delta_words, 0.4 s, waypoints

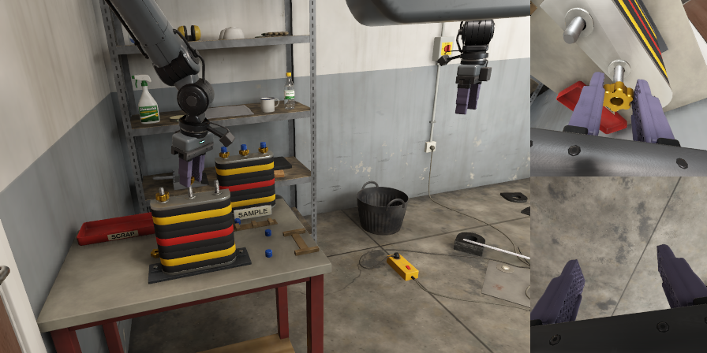R 580 225 1074, 0 100 0, 71 0 71, 76. L -201 316 843, -20 97 13, -52 0 -85, 31. Base. Camera 573, -2 36 93, 100 5 0

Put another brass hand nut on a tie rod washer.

R right 0 L right 1 down 10 near 1 tipaway 0 close 31
